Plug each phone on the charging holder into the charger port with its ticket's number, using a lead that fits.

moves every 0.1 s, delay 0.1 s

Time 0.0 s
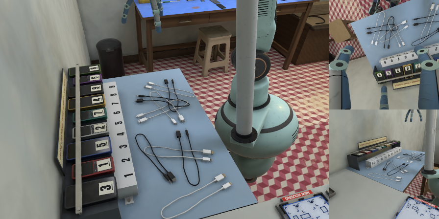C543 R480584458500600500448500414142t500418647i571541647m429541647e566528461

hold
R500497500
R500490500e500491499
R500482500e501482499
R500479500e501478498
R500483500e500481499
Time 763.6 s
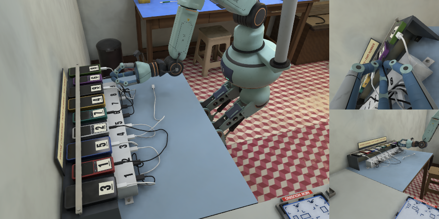C543 R442641454405502469502600501002t500487646i507502645m494501645e530562502

R498500500
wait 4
R499500500
R498501500
R497501500
R496500500
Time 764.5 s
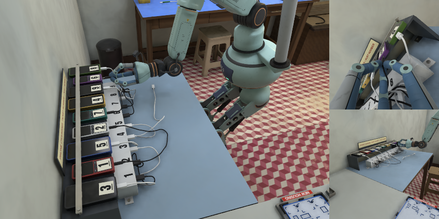C543 R441641453405502469502600501002t500487646i507502645m494501645e530563502

Rt500499500i498501500m500502500
Rt500499501i497502501m501504502
Ri496502501m501506502
Ri495501500m504506501
Rt500501500i496499499m506503498
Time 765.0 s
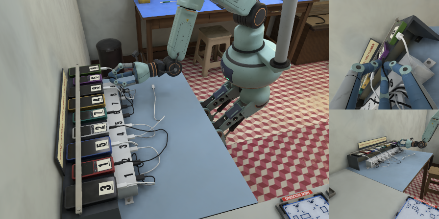C543 R441641453405502469502600501004t500486647i504505646m493506647e529563502

Ri499497499m506498497
Ri501495498m503496498
Ri503495499m502496498
Rt500501499i503495498m502496498
R499499501t500502497i504496498m502494496
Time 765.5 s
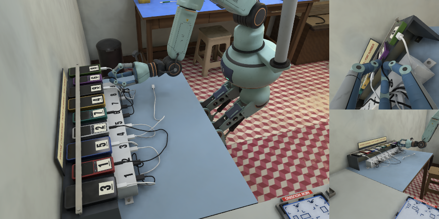C543 R441641453405502469502600501003t500485647i505502645m494506647e529563502

R498498502t500503497m503492495
Rt500504497i500501500m504491494
Rt500505498i498505502m505491495
Rt500507499i496506503m506491496
hold
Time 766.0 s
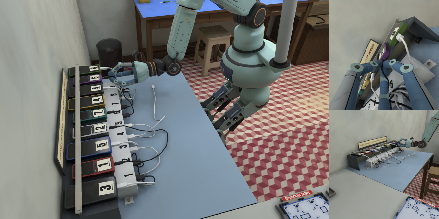C543 R440640454405502469502600501004t500486646i507502645m494503645e529563502

hold
R499500500t500500499i499498499m502499500
Rt500509498i494495494m508496494
Rt500516496m513493490
Rt500518496m514491489
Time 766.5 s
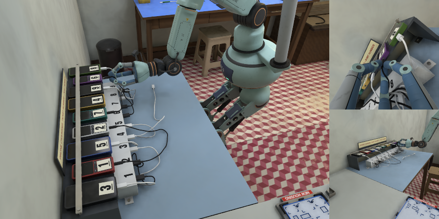C543 R441640454405502469502600501002t500488647i505503645m494505646e530563502

Ri492495492m512489490
Ri489491490m511486491
Ri486489488m510485491
hold
R498501500500500500500
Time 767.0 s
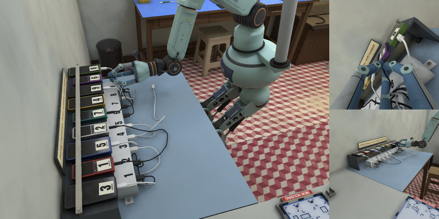C543 R441640454405502469502600500000t500491649i504503643m495507645e530562502

hold
hold
hold
R497501500
R496501500
R496501499i497498499
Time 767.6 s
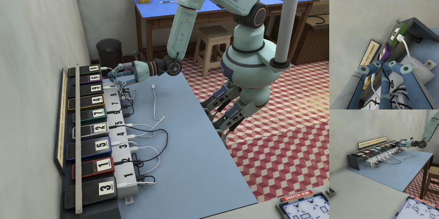C543 R441640454405501469501600500000t500491649i503502642m494507645e529563502

R496501499i495496498
Ri492494496
Ri489492494
Ri487491492
Ri485490489
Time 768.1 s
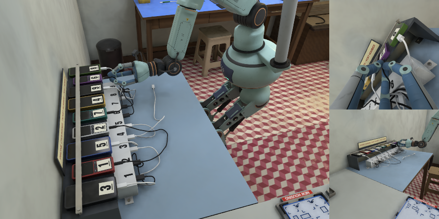C543 R441640454405502469502600500000t500490649i503502643m494507646e529563502

hold
hold
R495500500
hold
R494500500
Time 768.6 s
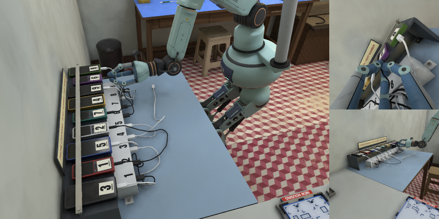C543 R440640454405502469502600500000t500490650i501501643m492506646e529563502

hold
Ri500500499
R494500499i501500498
Ri501500496
R494500500i500498496
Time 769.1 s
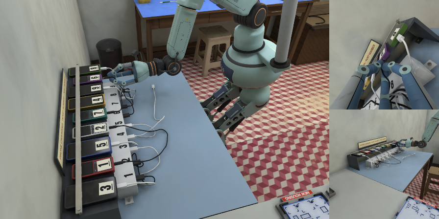C543 R440640454405502469502600500000t500491649i502502642m493507646e529563502

Rt500513494i498498498m511485491
Ri497498500
hold
hold
R494499500
R494498500
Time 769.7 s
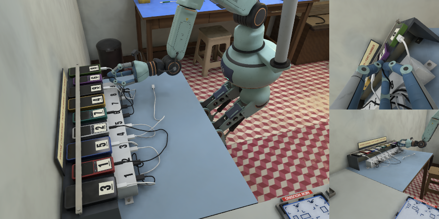C543 R440640454405502469502600500000t500491649i503502642m494508645e529563502

Ri497498499
R495499499
R495499499
Ri495496497
Ri493495495
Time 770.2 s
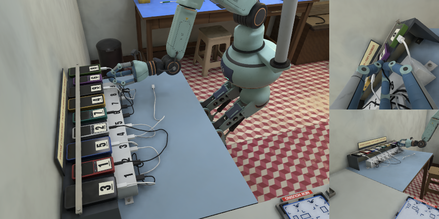C543 R440640454405502469502600501000t500491649i503502643m494508645e529562503

Ri491493494
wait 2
Rt500491500i512507504m494503500
Rt500486499i513508503m492505499
Rt500487498m491506499
Rt500494500i508505501m489506501
Rt500504501i499500500m492502503
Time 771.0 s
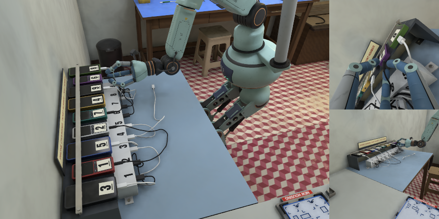C543 R439639454405502469502600500021t500479648i514509645m487513644e529563503

Rt500507501i497498500m499498503
Rt500506500m504495502
Rt500504498m506494500
Ri499499501
Rm503497500
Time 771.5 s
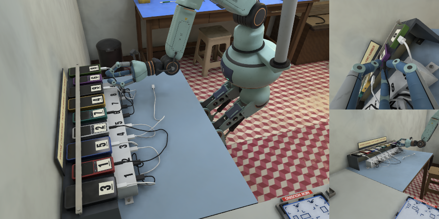C543 R438639454405502469502600500014t500486648i512507646m486510647e529563503

Rm505495499
Rm506494498
Rm507494497
R502500500m506495497
R507501500m505497497
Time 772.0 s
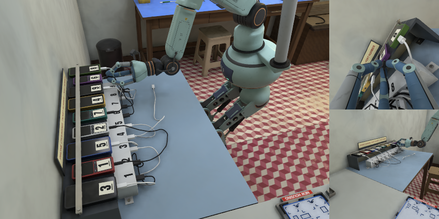C543 R439640454405502469502600500010t500486647i512507647m490505647e529563502

R508501500m503500498
Rm501503498
Rm497507500
Rm494509502
Rm492509503
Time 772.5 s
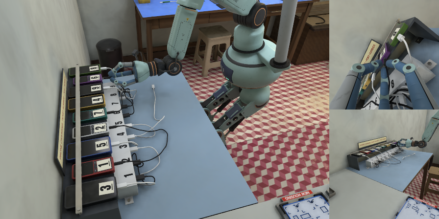C543 R441640454405502469502600500010t500487647i512507647m490508645e530562502

Rm497501502
Rm501496501
Rt500507499i489493495m514488495
hold
hold
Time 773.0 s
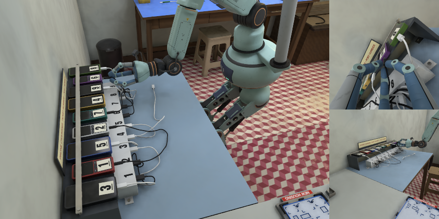C543 R441640454405502469502600500004t500490647i508504645m491505646e530562502

Rt500503499i487495493m514493492
Rt500505498i482494488m516493490
Rt500507497i479494486
Rt500508495i478495485
Rt500510493i477497485
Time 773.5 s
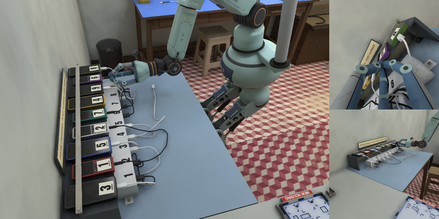C543 R441640454405502469502600500000t500492647i507502644m492503645e530562502

Rt500511492i477498485
hold
hold
hold
hold
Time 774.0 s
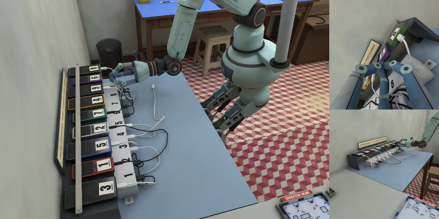C543 R441640454405502469502600500000t500494645i505504644m491504646e530562502

R499500501
R498499501
R497499501
R496500500
R496500499
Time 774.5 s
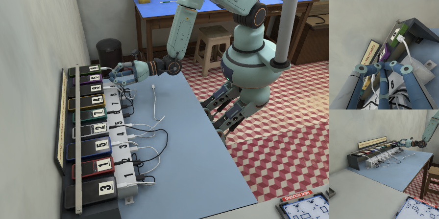C543 R440640454405502469502600500000t500495644i505504644m490504646e530562502

R496500499
hold
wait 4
R495499500
R495498501
R495498501t500499502i496495497
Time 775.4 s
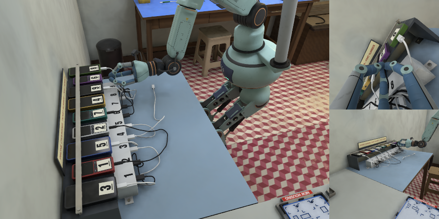C543 R440640454405502469502600501000t500495644i504505644m490504646e529562502

Rt500497504i494491495
Rt500497505i491488493
Rt500500503i485488490
Rt500503500i483491488
Rt500506497i480493486
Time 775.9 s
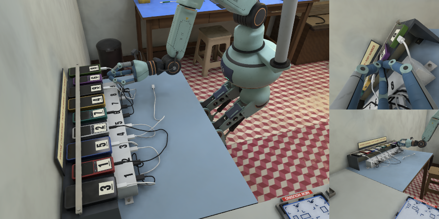C543 R440639454405502469502600501001t500491649i507500644m491501645e529562503

hold
R495500499
hold
hold
R497501499
R498502499
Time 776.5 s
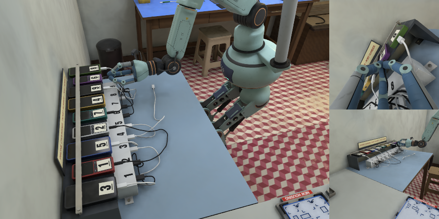C543 R440639454405502469502600500000t500492648i506500644m490501645e529562503

R498502499
hold
hold
Rt500493500i508504502m494503500
Rt500490500i512507503m492505500
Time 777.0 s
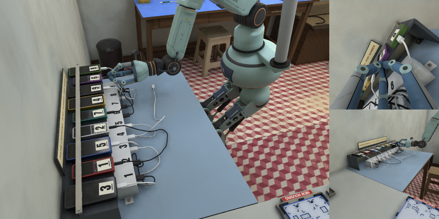C543 R440640454405502469502600500000t500491648i506500644m490501645e529563502

Rt500488500i513507503m491506499
Rt500496500i507504501m493504499
Rt500504499i498500500m502501501
Rt500507499i494499500m506500502
Ri494499500m507499502
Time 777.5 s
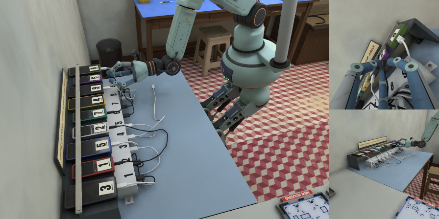C543 R439640454405502469502600500018t500484647i516506646m483506645e529563502

hold
Rt500501500
Ri499500500m504500500
Rm506500500
Rm507500499
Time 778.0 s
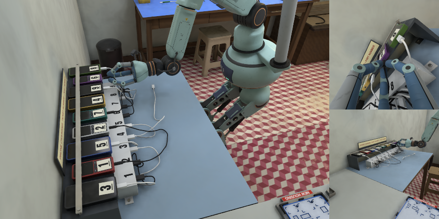C543 R439640454405502469502600500009t500488647i511506646m488506647e529563502

Rm507499498
R501500500
R503500499i499500500m504498497
R503500499i498500500m502498496
Rm499498496
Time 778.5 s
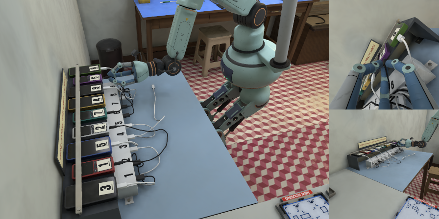C543 R440640454405502469502600500007t500488647i511506647m493506646e529562502

Ri498499500m497499498
Ri498499499m496500500
Ri499499499m495501503
Ri501500500m499502503
Ri501500500m501501502
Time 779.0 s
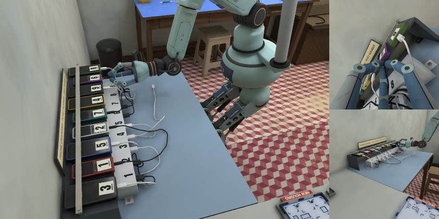C543 R440640454405502469502600500008t500488647i509505646m487505645e530562502

Rt500506499i493496496m509497498
Rm510496496
Ri492495496
Rt500503499i488494494m512495494
Rt500504497i483492490m513495493
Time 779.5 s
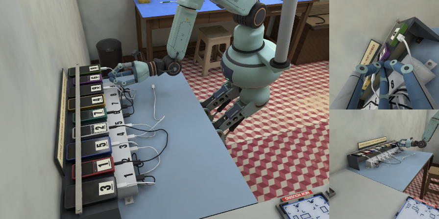C543 R440640454405502469502600500001t500492647i508504645m491504646e530562502

Rt500506496i481491488
Rt500508495i480491486
Rt500510494i480492485
Rt500511494i479492485
hold
hold
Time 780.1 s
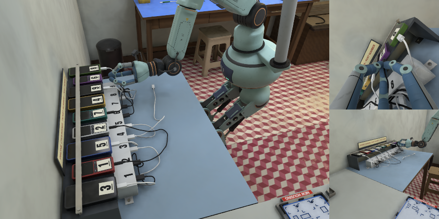C543 R440640454405502469502600500000t500492646i506503645m491503646e530562502

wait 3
R501500499
hold
hold
R499500500
R497500499
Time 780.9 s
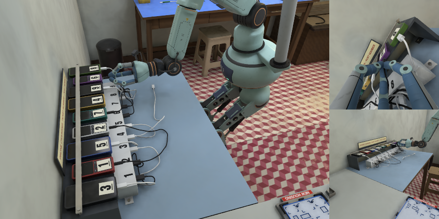C543 R440640454405502469502600500000t500493646i506503645m491503646e530562502

R496500499
R495500499t500501500i496498497
R493500498t500502500i494497496
R492500498t500503500i491495494
R491500499t500505499i486494491
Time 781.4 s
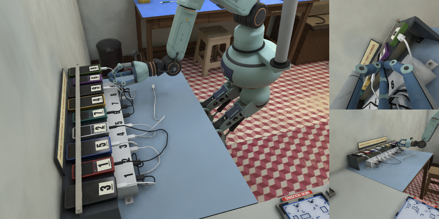C543 R440640453405502469502600501000t500492646i507503644m492503645e529563502

R489500498t500507498i482493489
R488500498t500508497
R487500498
R487500497
R486500497
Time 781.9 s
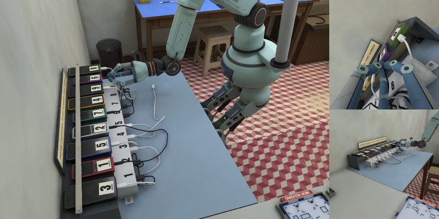C543 R439640453405502469502600501000t500494646i506504644m491504646e529563502

hold
R487501497
R489501497
R491501498
R493501499
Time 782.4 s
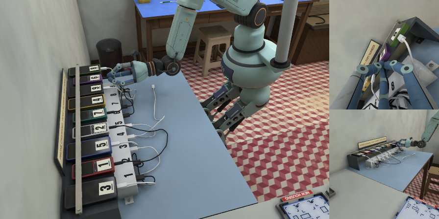C543 R439640453405502469502600500000t500494646i506504644m491504646e529563502

R495500499
R496500499
R497500500
hold
R497501499t500500499i496497498
